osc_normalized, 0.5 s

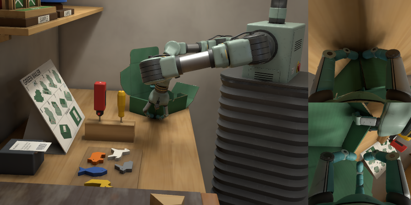R 581 -5 994, 12 72 -68, 10 67 73, 18, tips 0 -17 133, 15 10 133, -14 9 133. L 509 64 868, 25 -18 -95, 61 79 1, 13, tips 0 16 130, 10 -6 130, -13 -9 131. Base. Camera -312 1636 1438, 45 -85 -27, -88 -48 5

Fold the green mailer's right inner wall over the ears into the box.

[-0.002, -0.016, 0.003, 0.000, 0.000, 0.000, 0.77, 0.000, 0.000, 0.000, -0.007, -0.006, -0.001, 0.000, 0.000, 0.000, 0.001, -0.001, 0.000, 0.000, 0.000, 0.000, 0.81, 0.000, 0.000, 0.000, 0.000, 0.000, 0.000, 0.000, 0.000, 0.000, 0.000, 0.000, 0.000]
